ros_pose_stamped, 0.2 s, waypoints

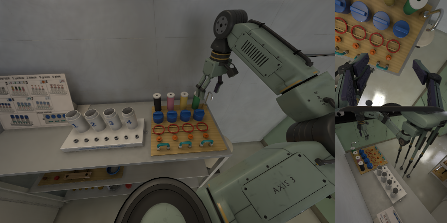R 640 -228 251, -1 1 -100, 36 -93 -1, 84. Base. Head -5 45. Camera 237 -7 548, 71 -6 -71, -9 -100 0
pose: {position: {x: 0.6398, y: -0.2282, z: 0.2506}, orientation: {x: -0.983, y: -0.183, z: 0.003, w: 0.003}}
gripper: {position: 0.0844}
base: {forward: 0.0000, left: 0.0000, turn_left: 0.000}
head: {pan: -0.087, tilt: 0.784}

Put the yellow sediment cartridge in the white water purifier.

pose: {position: {x: 0.6878, y: -0.2073, z: 0.2446}, orientation: {x: -0.941, y: -0.338, z: 0.000, w: 0.001}}
gripper: {position: 0.0656}
base: {forward: -0.0001, left: -0.0001, turn_left: 0.000}
